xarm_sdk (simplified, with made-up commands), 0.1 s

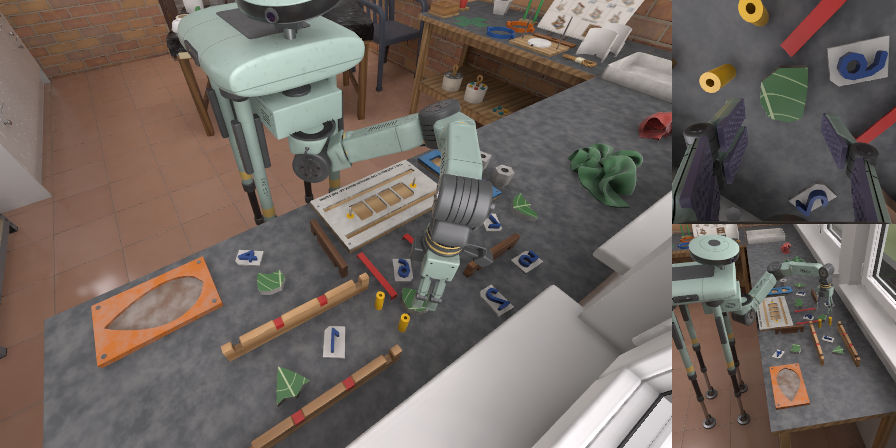R 716 -17 80, 0 0 -100, -70 71 0, 65. Base. Camera 892 -334 638, -57 34 -75, 54 84 -2
arm.set_servo_cartesian([715.7, -16.8, 80.3, 180.0, -0.2, -135.5])
arm.set_gripper_position(460)
base.move(0.0, 0.0, 0.0)

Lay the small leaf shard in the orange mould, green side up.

arm.set_servo_cartesian([715.7, -16.8, 77.3, 180.0, -0.2, -135.5])
base.move(-0.2, 0.2, 0.0)
